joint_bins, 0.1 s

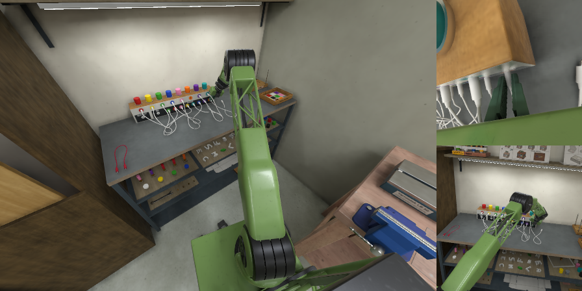R joints 13 57 66 41 45 -45, 1142 -141 34, 40 38 -83, 17 -92 -34, 11. Torso joints 584. Base. Camera 17 168 648, 67 -23 -71, -32 -95 0

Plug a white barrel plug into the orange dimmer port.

128 128 128 129 129 127 58 128 128 128 128
